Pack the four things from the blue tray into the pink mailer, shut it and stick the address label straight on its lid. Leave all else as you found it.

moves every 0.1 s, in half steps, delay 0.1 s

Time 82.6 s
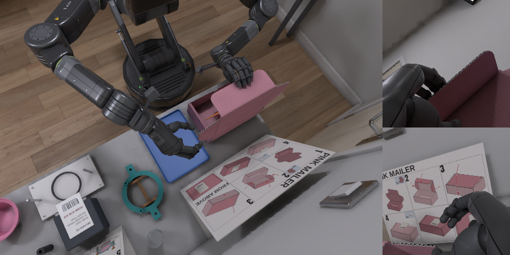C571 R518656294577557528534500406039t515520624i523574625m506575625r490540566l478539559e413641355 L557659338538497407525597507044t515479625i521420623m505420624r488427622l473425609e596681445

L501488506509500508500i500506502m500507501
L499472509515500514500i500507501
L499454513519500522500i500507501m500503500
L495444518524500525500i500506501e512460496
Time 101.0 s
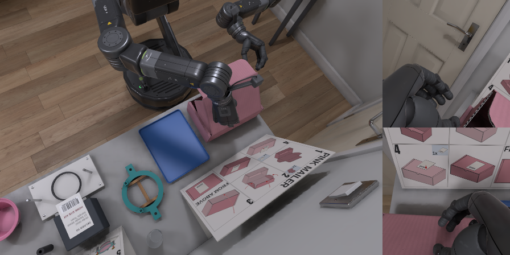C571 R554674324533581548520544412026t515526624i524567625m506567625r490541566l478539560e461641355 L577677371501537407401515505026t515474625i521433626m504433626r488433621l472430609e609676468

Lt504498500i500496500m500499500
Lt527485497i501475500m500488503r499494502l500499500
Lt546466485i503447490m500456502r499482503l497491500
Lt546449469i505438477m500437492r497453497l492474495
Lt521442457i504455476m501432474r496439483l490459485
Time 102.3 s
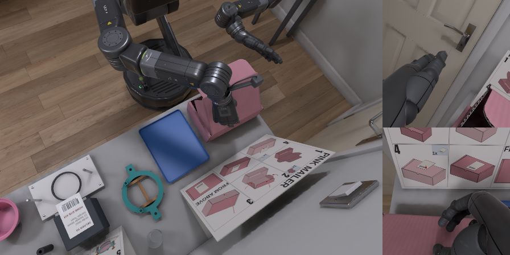C571 R554674324533581548520544412026t515526624i524567625m506567625r490541566l478539560e461641355 L575676371501538407402519507030t555397575i527357597m504346601r482355597l460377585e608676466

L435466487511516471500m500500499e488472448
L430466487513518468500m500501500e487470446
L435474487515518469500t501500500m500500499e486472451
Rt498499500 L445482489515518469500e489472462
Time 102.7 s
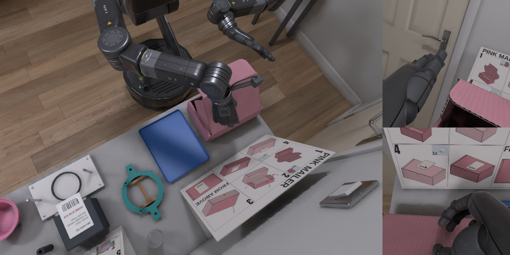C571 R554674324533581548520544412026t515526624i524567625m506567625r490541566l478539560e461641355 L562670368500545411409537519029t556396574i527357597m504347602r482355597l460377585e606671457

L452494493514518466500e493476474
L458502495514518466500e495478482
L460506496513518468500t498500500m500500501e497478486
L463506495513520468500e496480488
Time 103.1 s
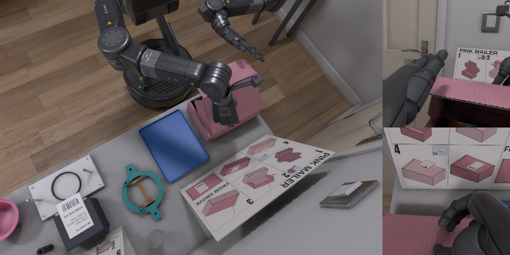C571 R554674324533581548520544412026t515526624i524567625m506567625r490541566l478539560e461641355 L553670367500554416423554535030t558397574i527357597m504346601r482355597l460377585e604665450

L462508497514520466500t499500500e497478486
L463510498514518466500e495476485
L462510500513518468500
L461514501515518469500t498499500m500500499
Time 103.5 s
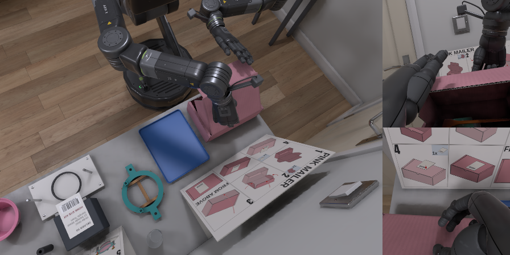C571 R554674324533581548520544412026t515526624i524567625m506567625r490541566l478539560e461641355 L546672366503561421444566549030t557397574i527357597m504346602r482355597l460377585e603661447

L460518503516518467500t499499500
L460520503514518466500t501500500m500500499
L462518504513518468500e490476479
Rt498500500 L462518504512518470500t500500501e488474478
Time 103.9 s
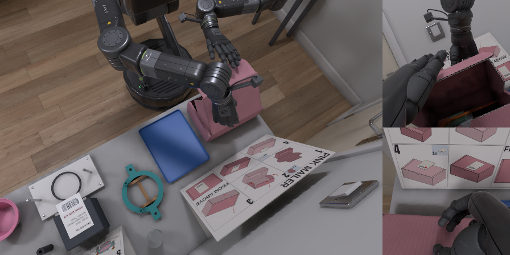C571 R554674324533581548520544412026t515526624i524567625m506567625r490541566l478539560e461641356 L538677367509567427467571562029t556396574i527357597m504347602r482355597l460377585e601657444

L469516504512514474500
L476510504509510482500
L486504503505506489500
L492502502
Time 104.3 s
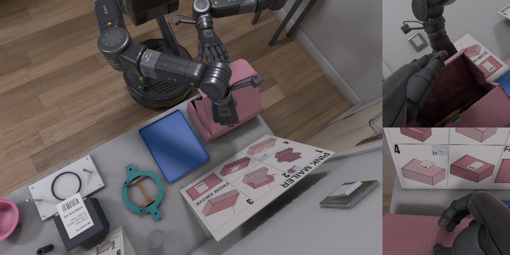C571 R554674324533581548520544412026t515526624i524567625m506567625r490541566l478539560e461641355 L533680368514570430485571569030t556396575i527357597m504347601r482355597l460377585e598653440

hold
hold
hold
R498498503498500499500 L499504502
R497500505 L500514500
